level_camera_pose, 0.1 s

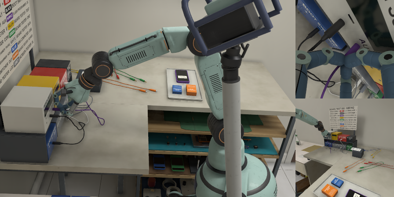R -285 679 1038, -63 78 1, -35 -30 89, 0, tips 0 -7 133, 5 4 130, -8 7 133. Base. Camera 1683, 3 51 86, 100 -6 0
R429670509437578501465470589000t500500500i500500500m500500500 B500500500

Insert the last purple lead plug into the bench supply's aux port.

Rt500507492i493495492m511491487
